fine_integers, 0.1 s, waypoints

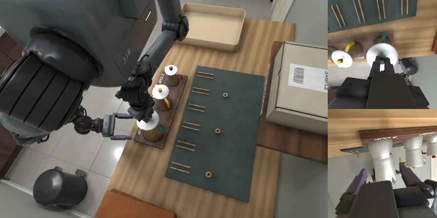R -50 -94 109, 90 33 -27, -35 94 0, 94. L 47 -63 217, 0 0 -100, -31 -95 0, 16. Base. Camera 321 -326 970, -26 38 -89, 93 33 -13
-5048,-9423,10919,-3259,18274,2471,9400,4727,-6317,21750,-31015,4896,-35,1601,0,0,0

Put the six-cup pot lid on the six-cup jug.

-5002,-9328,10863,-3295,18277,2473,9400,3950,-5963,21050,-31032,4908,-36,1018,7,-33,1
